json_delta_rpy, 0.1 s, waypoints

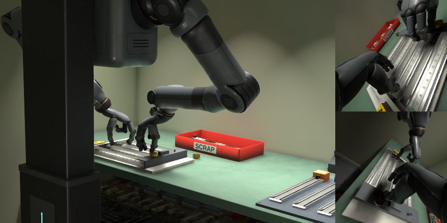R 338 99 923, 1 1 -100, 9 100 1, 33, tips 20 26 122, 26 76 125, 6 76 125, -13 40 67. L 374 275 913, 1 -2 -100, -86 50 -1, 48, tips 18 -15 124, 26 -79 125, 6 -81 125, -13 -40 67. Base. Camera -890 -1034 1331, 75 64 -16, 65 -76 2

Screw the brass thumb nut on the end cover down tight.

{"right": {"position": {"x": 1.8, "y": -24.6, "z": -3.1}, "rotation": {"roll": -0.2, "pitch": 0.1, "yaw": 0.5}, "grip": 0.43, "thumb": {"thumb_x": -8.0, "thumb_y": -8.0, "thumb_z": 1.0}, "index": {"index_x": -0.1, "index_y": 0.2, "index_z": 0.0}, "middle": {"middle_x": 0.0, "middle_y": 0.5, "middle_z": -0.1}, "ring": {"ring_x": -0.1, "ring_y": 0.1, "ring_z": -0.4}}, "left": {"position": {"x": 1.7, "y": -1.4, "z": -8.5}, "rotation": {"roll": 0.1, "pitch": 1.5, "yaw": -0.6}, "grip": 0.58, "thumb": {"thumb_x": -1.0, "thumb_y": -0.2, "thumb_z": 0.1}, "index": {"index_x": 0.1, "index_y": 0.3, "index_z": 0.1}, "middle": {"middle_x": 0.0, "middle_y": -14.5, "middle_z": 2.6}, "ring": {"ring_x": -0.1, "ring_y": 0.0, "ring_z": 0.1}}, "base": {"forward": 0.3, "left": 0.0, "turn_left": -0.1}}
